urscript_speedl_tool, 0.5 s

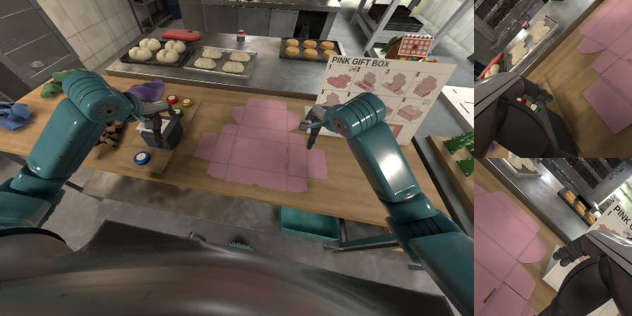R 245 395 371, 3 99 12, 19 -13 97, 96, tips 15 -12 123, 21 106 124, 4 106 125. L -221 372 354, 0 100 2, -19 2 -98, 96, tips 15 12 123, 21 -106 124, 4 -106 125. Base. Camera 541, 0 83 55, 100 0 0

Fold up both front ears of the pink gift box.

speedl(in_tool([-0.080, -0.125, 0.094, -0.33, -0.01, 0.02]), a=5) # right
rq_move(0) # right
set_thumb([0.000, 0.000, 0.000]) # right
set_index([0.000, 0.000, 0.000]) # right
set_middle([0.000, 0.000, 0.000]) # right
speedl(in_tool([0.144, -0.042, 0.138, 0.46, 0.00, 0.01]), a=5) # left
rq_move(0) # left
set_thumb([0.000, 0.000, 0.000]) # left
set_index([0.000, 0.000, 0.000]) # left
set_middle([0.000, 0.000, 0.000]) # left
set_base([0.000, 0.000, 0.000])
